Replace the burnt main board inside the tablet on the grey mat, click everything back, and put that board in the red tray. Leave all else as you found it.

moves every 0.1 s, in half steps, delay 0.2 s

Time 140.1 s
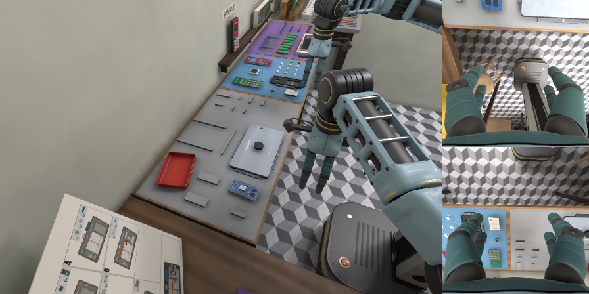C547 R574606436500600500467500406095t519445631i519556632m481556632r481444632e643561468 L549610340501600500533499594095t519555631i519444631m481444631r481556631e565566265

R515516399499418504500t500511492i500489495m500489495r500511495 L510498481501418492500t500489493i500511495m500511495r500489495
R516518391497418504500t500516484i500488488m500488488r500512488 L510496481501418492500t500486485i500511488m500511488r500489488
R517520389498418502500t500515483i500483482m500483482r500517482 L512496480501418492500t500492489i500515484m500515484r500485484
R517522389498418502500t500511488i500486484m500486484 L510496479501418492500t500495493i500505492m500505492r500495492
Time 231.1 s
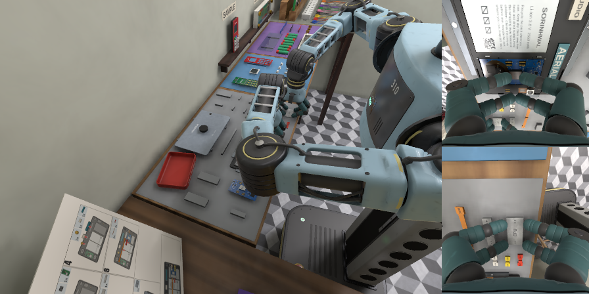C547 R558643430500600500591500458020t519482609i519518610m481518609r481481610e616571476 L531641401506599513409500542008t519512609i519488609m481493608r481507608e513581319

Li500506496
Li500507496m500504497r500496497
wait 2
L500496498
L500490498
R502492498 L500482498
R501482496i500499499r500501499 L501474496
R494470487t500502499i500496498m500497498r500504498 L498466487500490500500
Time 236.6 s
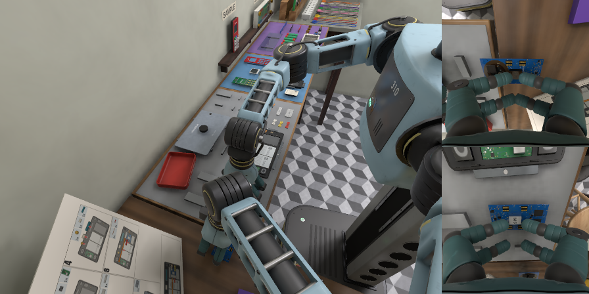C547 R503640341497600494588500453016t519484609i519516609m481516609r481484609e545578410 L488634306487599505458499409007t519512609i519488609m481494607r481506607e536571240

hold
hold
Rt500505500i500495500m500495500r500505500
hold
Rt500505500i500495500m500495500r500505500
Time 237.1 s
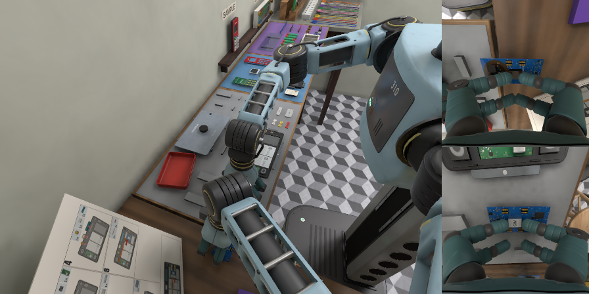C547 R503641341497600494588500453016t519484609i519516609m481516609r481484609e545579410 L488634306487599505458499409007t519512609i519488609m481494607r481506607e536571240

Rt500499500i500500499m500495500r500505500
Rm500495500r500505500
Ri500501500m500495500r500505500
R502500500m500495500r500505500
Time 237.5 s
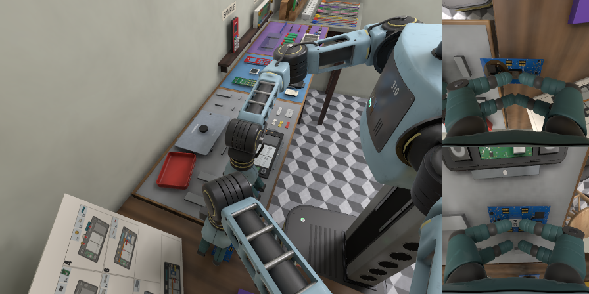C547 R503640341497600494588500453009t519488609i519513609m481510609r481490609e545579410 L488634306487599505458499409007t519512609i519488609m481494607r481506607e536571240

Rt500503499i500497499m500498498r500502498
Rt500504498i500496498m500498497r500502497
Ri500495497m500497496r500503496
Rt500503499
Ri500495497m500496497r500504497
Rt500504498i500494497
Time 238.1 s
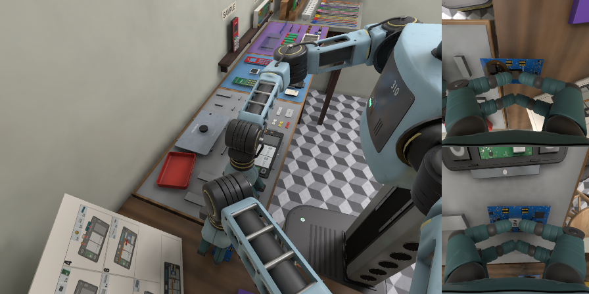C547 R503640341497600494588500453008t519488608i519512608m481506608r481494608e545579409 L488634306487599505458499409007t519512609i519488609m481494607r481506607e536571240

Rm500495497r500505497
Ri500493496
R502496500t500505497i500492495m500494496r500506496
R502490500
R507482507
R512474521
R522472545500498500500
R532474569
R542478591
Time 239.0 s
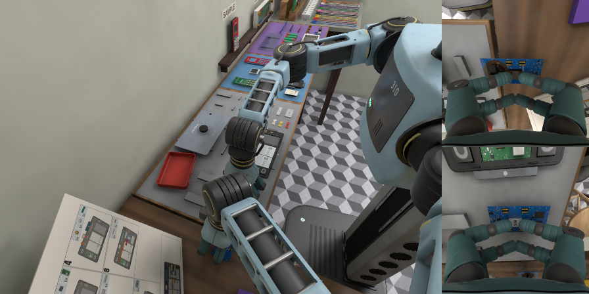C547 R504638342497600494588500453008t519488609i519512609m481506608r481495608e545577413 L488634306487599505458500409007t519512609i519488609m481494607r481506607e536571240

R551482607500498500500
R558488617500496498500
R559492621
R560496623500496498500
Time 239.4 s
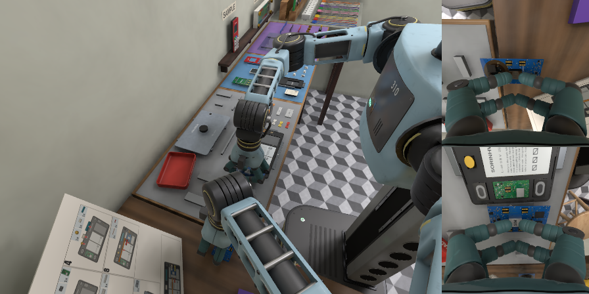C547 R510635356496600494589501454008t519488609i519512609m481506608r481495608e548576430 L488634306487599506458500409007t519512609i519488609m481494607r481506607e536571240

R560500623
R559504619502496498500
R556508614
R549514599502496498500e569492578
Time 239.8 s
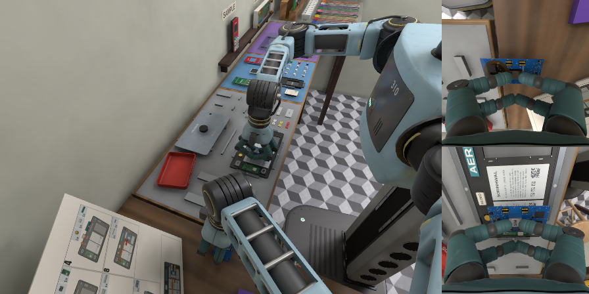C547 R519634375496600493590501456008t519488608i519512609m481506608r481495608e558576449 L488634306487599506458500409007t519512609i519488609m481494607r481506607e536571240

R540518581
R529520554
R516520532
R508516514
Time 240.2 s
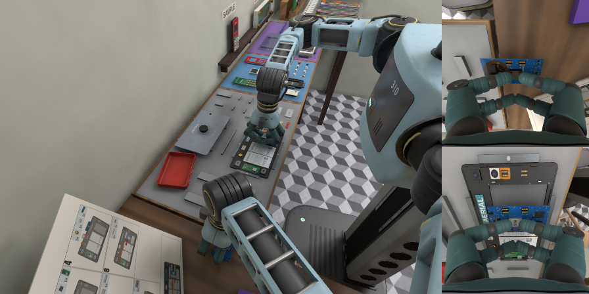C547 R526636390496600494591501457008t519488608i519512609m481506608r481495608e568575460 L488634306487599505458500409007t519512609i519488609m481494607r481506607e536571239

R503512505
hold
R502504500
hold
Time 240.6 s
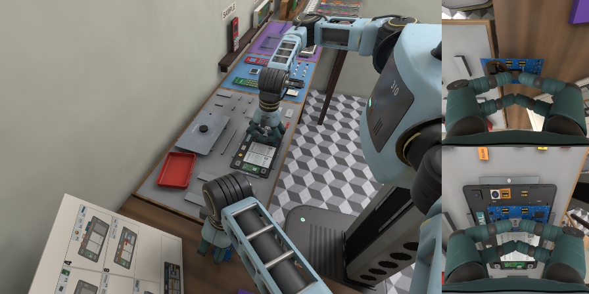C547 R527639393497600494591500458008t519488608i519512609m481506608r481495608e569576461 L488634306487599505458499409007t519512609i519488609m481494607r481506607e536571240

hold
hold
R504502501508500491500
R506506501515498485500
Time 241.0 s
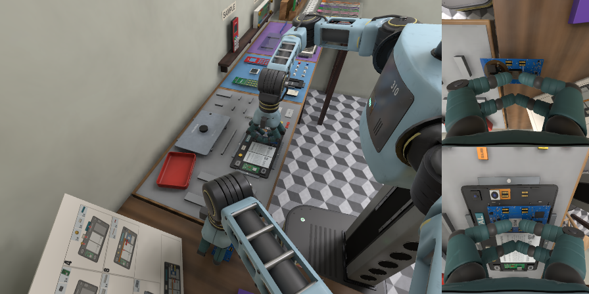C547 R527639393497600494591500458008t519488608i519512609m481506608r481495608e569576460 L488634306487599505458499409007t519512609i519488609m481494607r481506607e536571240

R506510499515498485500
R504512499
hold
R502506500
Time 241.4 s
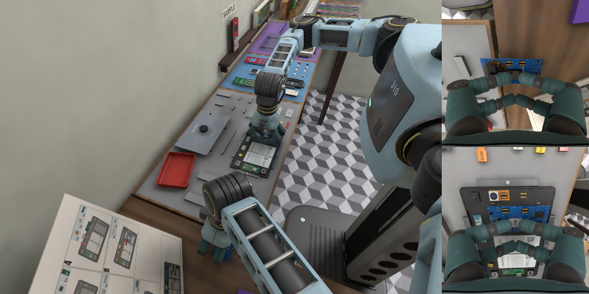C547 R528641393504600501591497458008t519488608i519512609m481506608r481495608e565576457 L488634306487599505458499409007t519512609i519488609m481494607r481506607e536571240

R498502500
R494502499500500502500
R494502499495500505500
R498502500490500510500
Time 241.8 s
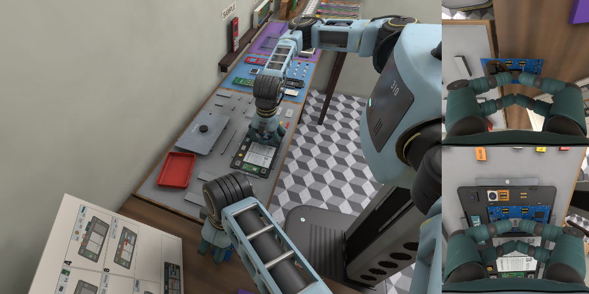C547 R528641392504600502591497458008t519488609i519512609m481506608r481495608e565576456 L488634306487599505458499409007t519512609i519488609m481494607r481506607e536571240

R500502500488500512500
R502502500488500512500i500491494
R504502501492500509500
hold
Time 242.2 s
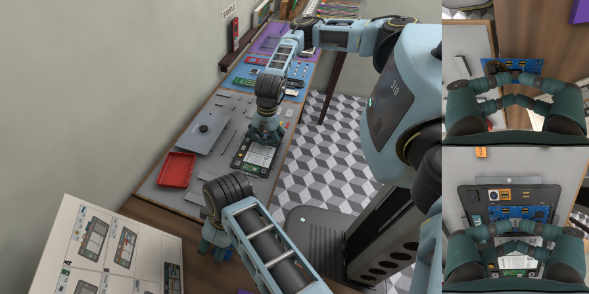C547 R527642392499600496591499458008t519488609i519512609m481506608r481495608e567577459 L488634307487599505458499409007t519512609i519488609m481494607r481506607e536571240

hold
hold
hold
R502500500
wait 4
Li500508494m500504497
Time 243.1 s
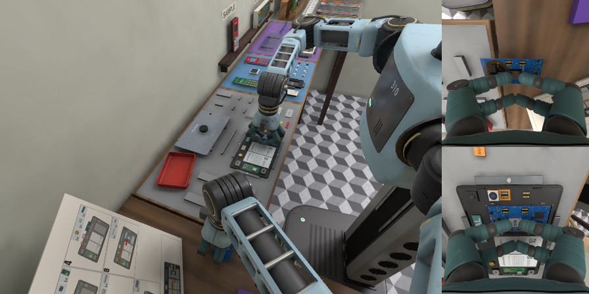C547 R527642392497600495591500458008t519488609i519512609m481506608r481494608e569577460 L488634306487599505458499409007t519512609i519488609m481494607r481506607e536571240

hold
Rm500495496r500505496
Rt500504498i500494496m500497497r500503497
Rt500501499i500498499m500500499r500500499
R504500501t500499500i500501500m500503500r500497500
Rt500496500i500504500m500505500r500495500
Rt500495500i500505500m500506500r500494500
Ri500504500m500504500r500496500
R502500502t500499500i500501500m500506500r500494500
Rm500504501r500495501
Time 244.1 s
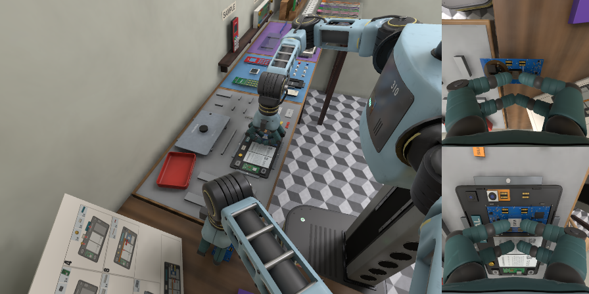C547 R528642392497600495591500458015t519484609i519515609m481511608r481489608e569577460 L488634306487599505458499409007t519512609i519488609m481494607r481506607e536571240

hold
hold
R502492500r500500501
R504482503t500504501i500496501m500496501r500505501
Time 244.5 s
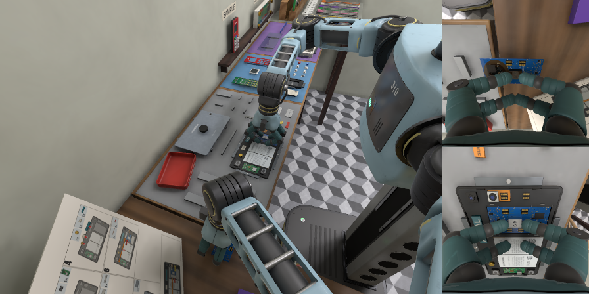C547 R527642393497600495591500458016t519484609i519516609m481515608r481484609e569577460 L488634306487599505458499409007t519512609i519488609m481494607r481506607e536571240

R504470511500502500500r500505500
R507462526t500503500i500498500m500498500r500502499
R514460556498504500500t500502499i500497498m500497498r500503498
R521464583498504502500t500501500i500499500m500499500r500501500
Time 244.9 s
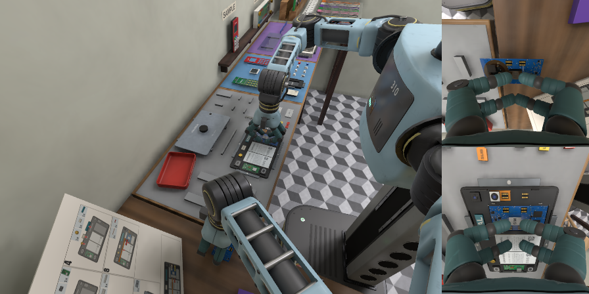C547 R528638394497600495591500458009t519487609i519513609m481512609r481488609e570576461 L488634306487599505458500409007t519512609i519488609m481494607r481506607e536571240

R527474609498506502500t500502498i500497498m500497498r500503498
R530486624498506502500t500504498i500494497m500494497r500506497
R531500626498506500500t500500501i500500501m500500501r500500501
R529512619498506500500
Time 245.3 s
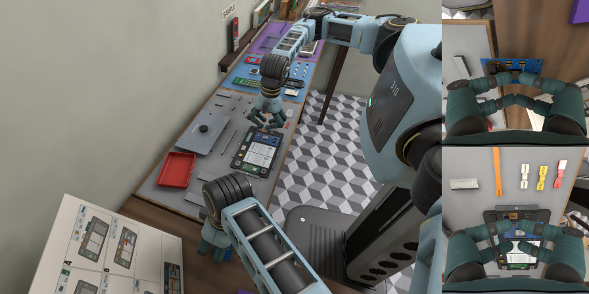C547 R531634408496600493589501455004t519490608i519510607m481510607r481491607e583573470 L488634306487599505458500409007t519512609i519488609m481494607r481506607e536571239

R525524596m500503502
R517530570500504500500
R511524541
R507514520
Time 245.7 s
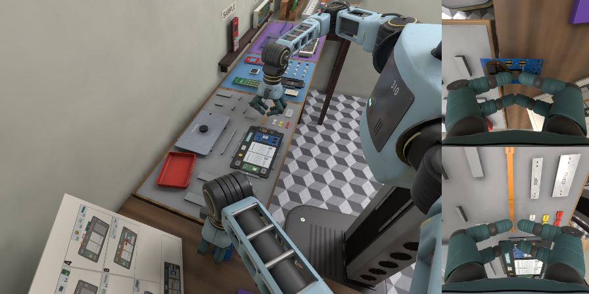C547 R535636425496600492588500453006t519489609i519511609m481511609r481490609e598573475 L488634307487599505458499409007t519512609i519488609m481494607r481506607e536571240

hold
hold
hold
hold
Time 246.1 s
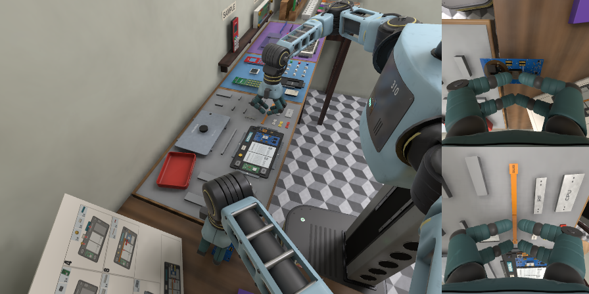C547 R535638428496600492588500452006t519489610i519511609m481511609r481489609e600573475 L488634307487599505458499409007t519512609i519488609m481494607r481506607e536571240

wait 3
R500500498
hold
R500500498
hold
hold
R500508498
R500516498
R500522498
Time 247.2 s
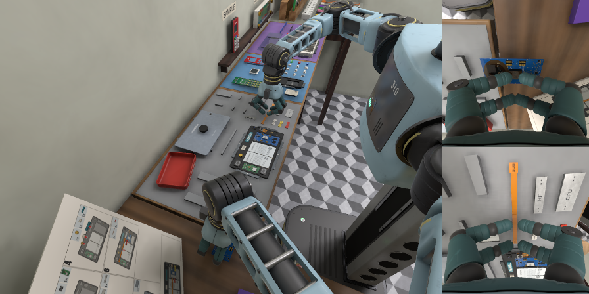C547 R535638427496600492588500452006t519489610i519511609m481511609r481489609e600573475 L488634307487599505458499409007t519512609i519488609m481494607r481506607e536571240

R502520500
R502516500
R502512500
hold
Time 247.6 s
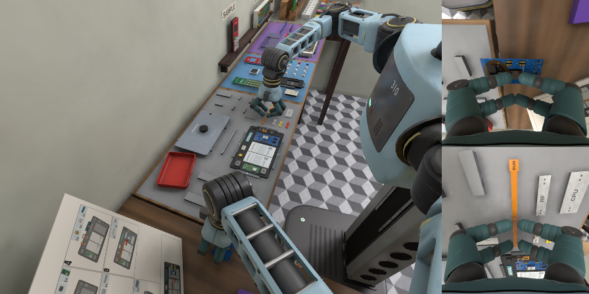C547 R535642427496600492588500452006t519489610i519511609m481511609r481489609e599574475 L488634307487599505458499409007t519512609i519488609m481494607r481506607e536571240

hold
hold
Rt500505500i500495500m500495500r500505500
hold
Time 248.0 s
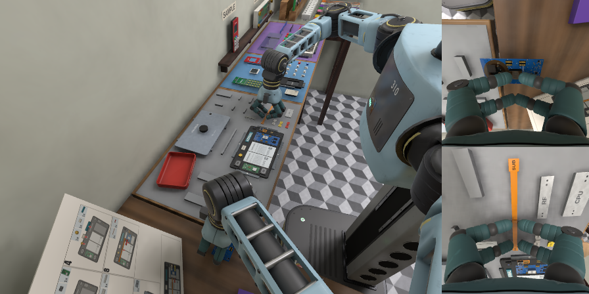C547 R535643427496600492588500452006t519489610i519511609m481511609r481489609e599574475 L488634307487599505458499409007t519512609i519488609m481494607r481506607e536571240

Rt500506500i500495500m500495500r500505500
Rt500501499i500499499m500500499r500500499
Rt500502498i500497497m500498498r500502498
Rt500502497i500496496m500497497r500503497
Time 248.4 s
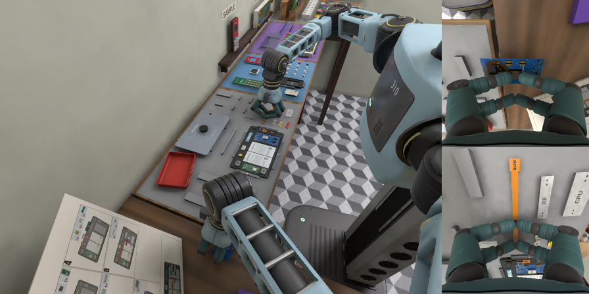C547 R535643427496600492588500452000t519493609i519508609m481507609r481493609e599574475 L488634307487599505458499409007t519512609i519488609m481494607r481506607e536571240

Rt500503498i500496497m500496497r500504497
Ri500495497r500504497 Lt500496498
Rt500503498m500496497r500505497
Rt500504497i500494496m500495497
Rr500505497
hold
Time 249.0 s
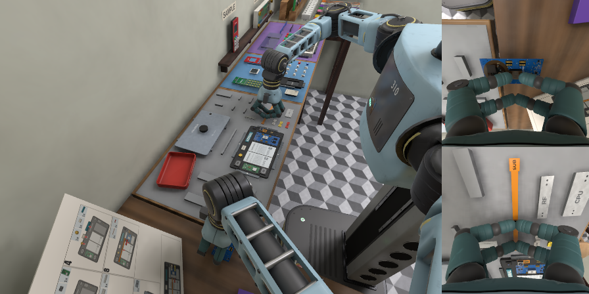C547 R535643427496600492588500452000t519493609i519507608m481506608r481494608e599574475 L488634307487599505458499409007t519512610i519488609m481494607r481506607e536571240

hold
R502486500
R500472498
R497462483e484486497
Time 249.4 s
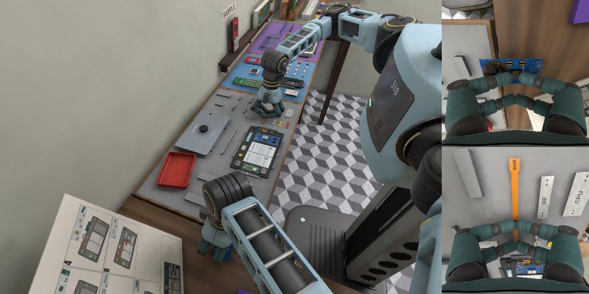C547 R535643427496600492588500452000t519493609i519507608m481506608r481495608e599574475 L488634307487599505458499409007t519512610i519489609m481494607r481506607e536571240

R491462462e463488491
R479468429500498500500e436494484
R467474402500496500500e408502471
R458482378e386506456
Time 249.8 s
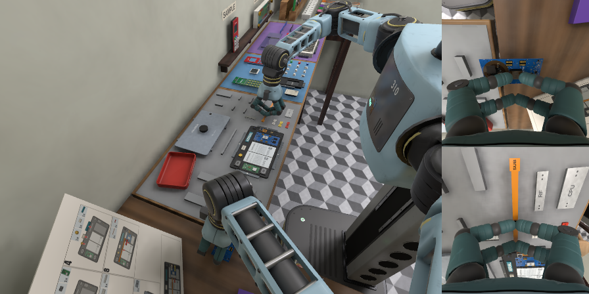C547 R534638424496600492588500452000t519493609i519507609m481506608r481495608e595572474 L488634307487599505458499409007t519512610i519489609m481494607r481506607e536571240

R454488365500496500500
R453494359500496500500
R455498357
R455502359498496502500
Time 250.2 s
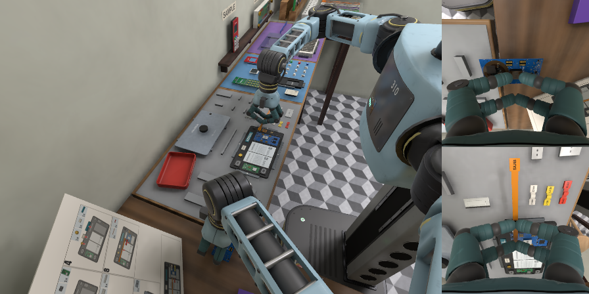C547 R527635406496600493589500454000t519493609i519507608m481506608r481495608e576574466 L488634307487599505458499409007t519512610i519489609m481494607r481506607e536571240

R458508368498496502500
R466514390498496502500
R475520414498496502500
R485522448
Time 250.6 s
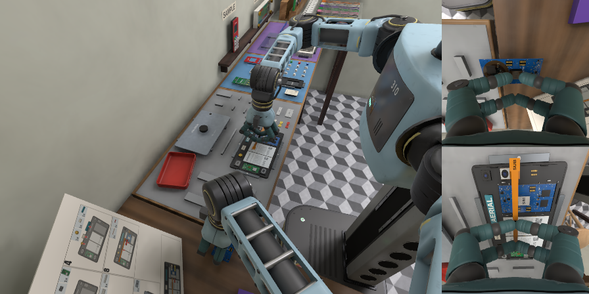C547 R520635384497600493590500456000t519493609i519507608m481506608r481495608e560576451 L488634306487599505458499409007t519512610i519489609m481494607r481506607e536571240

R493520474 Lt500495496i500507495
R497514493
R502510500
hold
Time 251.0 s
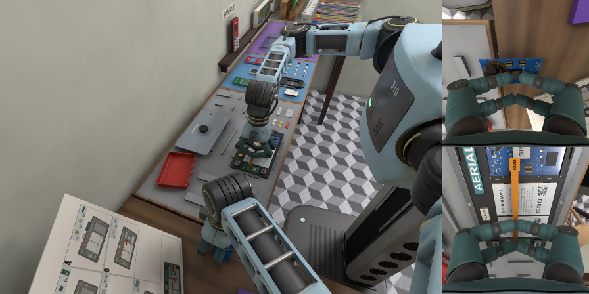C547 R517639375497600492590500457000t519493609i519507608m481506608r481495608e556578446 L488634306487599505458499409007t519512610i519488609m481494607r481506607e536571240

R502502500
hold
hold
hold
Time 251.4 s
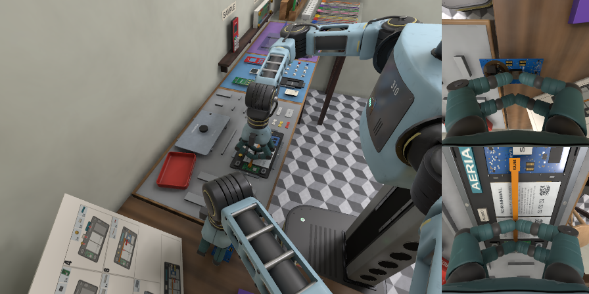C547 R517640375496600492591500458000t519493609i519507608m481506608r481495608e556579446 L488634306487599505458500409007t519512609i519488609m481494607r481506607e536571240

hold
hold
R504498503 Li500506496
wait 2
R504500503
hold
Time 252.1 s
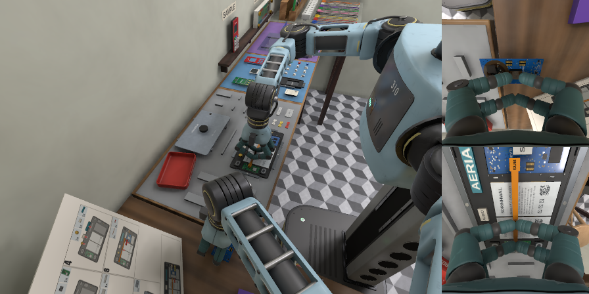C547 R517640375496600492591500457000t519493609i519507608m481506608r481495608e556579446 L488634306487599505458499409007t519512609i519488609m481494607r481506607e536571240

hold
R502504500
R500510500
R500514500
R500514502
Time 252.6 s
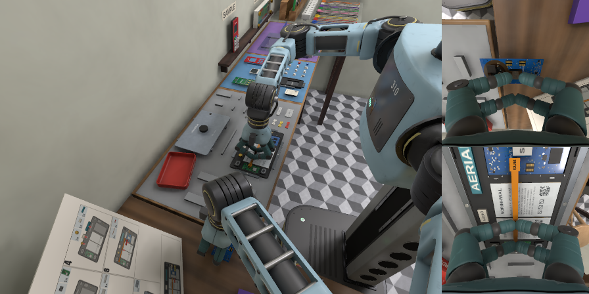C547 R517640375496600492591500458000t519493609i519507608m481506608r481495608e557579446 L488634306487599505458499409007t519512609i519488609m481494607r481506607e536571240

R502512502
R502516502
hold
hold
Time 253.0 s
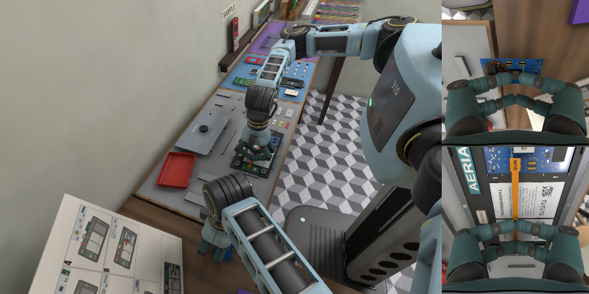C547 R517641375496600492591500458000t519493608i519507608m481506608r481495608e556579446 L488634306487599505458499409007t519512609i519488609m481494607r481506607e536571240

hold
R504506503
R504500503t500503500i500495499m500496498r500504498
Rt500501500i500498499m500499499r500501499
Rt500499500i500501500m500501500r500499500
Rt500496500i500504500m500503500r500497500
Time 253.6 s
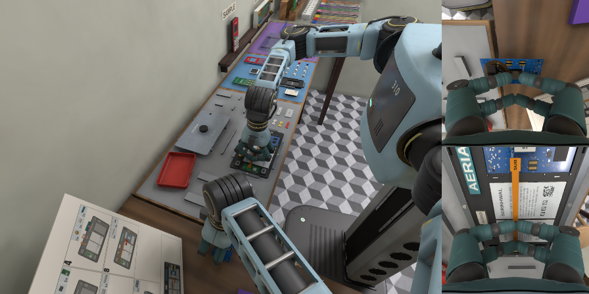C547 R517642375497600492591500458000t519493608i519507608m481506608r481494608e556579446 L488635306487599505458500409007t519512609i519488609m481494607r481506607e536571240

Rt500494500i500506500m500505500r500495500
Rt500493501i500507501m500506500r500493500
R502498500i500504501
Rt500498501
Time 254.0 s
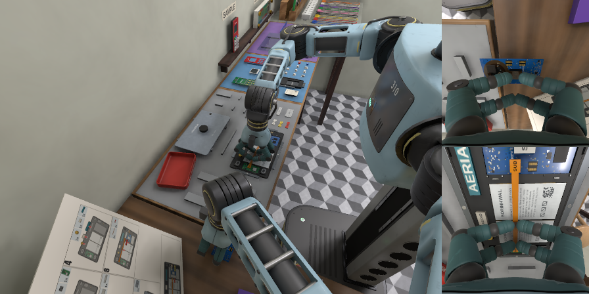C547 R517642375497600492591500458006t519489608i519511607m481510608r481491609e557580446 L488634306487599505458499409007t519512609i519488609m481494607r481506607e536571240

Ri500500501m500502501
R502498500i500500501
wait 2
R502492500
R504482503t500501500i500499500m500499500r500501500
R510470510t500501499i500497498m500497498r500502499
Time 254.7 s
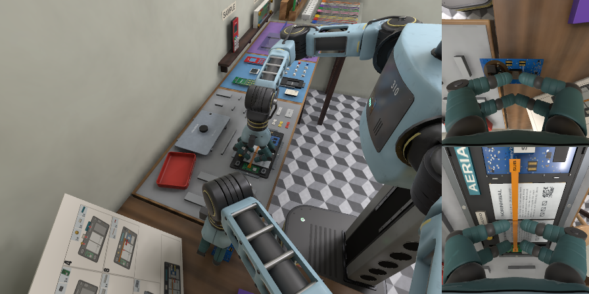C547 R517642375496600492591500457012t519486609i519514609m481514609r481486609e557580446 L488634306487599505458499409007t519512609i519488609m481494607r481506607e536571240

R522464522t500503500i500497500m500497500r500503500e512478523
R543462543t500501500i500498499m500498499r500502499e530472546
R564466563t500502501i500499501m500499501r500501501e549474564
R583474581t500501499i500498499m500498499r500502499e572482581
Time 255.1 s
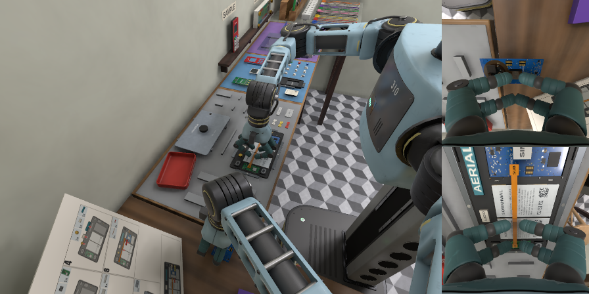C547 R518638377496600492590500457008t519488608i519512608m481512609r481488608e558577449 L488634306487599505458500409007t519512609i519488609m481494607r481506607e536571240

R595482591t500500501i500500501m500500501r500499501
R600490596502498498500t500500501r500500501
R602498598t500500501r500500501
R598508596
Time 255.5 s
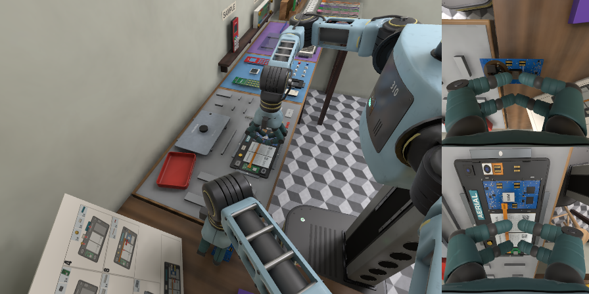C547 R530633389495600491590501457006t519488609i519511608m481511609r481489608e571574463 L488634306487599505458500409007t519512609i519488609m481494607r481506607e536571239

R591518588
R574526571
R555530553
R535524531
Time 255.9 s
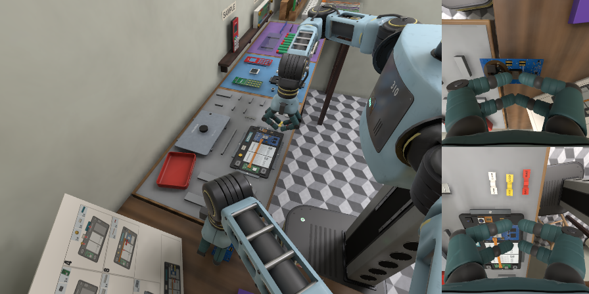C547 R545635404496600492591501458007t519489609i519511609m481511609r481489609e591573473 L488634306487599506458500409007t519512609i519488609m481494607r481506607e536571240

hold
hold
R504502501500500500500
hold
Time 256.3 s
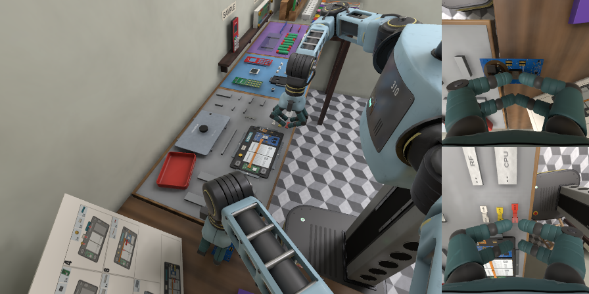C547 R551638409496600492591500458007t519489609i519511609m481511609r481489609e597574475 L488634307487599505458499409007t519512609i519488609m481494607r481506607e536571240

R502500500
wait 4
R500500500
hold
hold
hold
R502508500
R500518500
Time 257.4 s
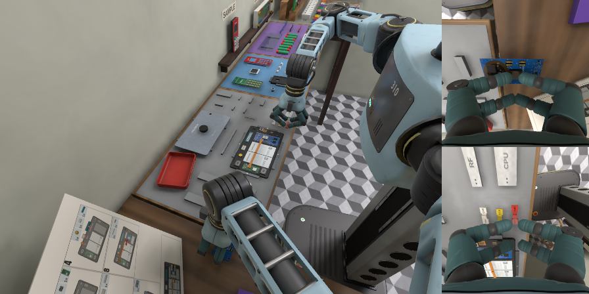C547 R550638409496600492591500458007t519489609i519511609m481511609r481489609e597574475 L488634307487599505458499409007t519512609i519488609m481494607r481506607e536571240

R500522500
R500522500
R502516498
R502512498
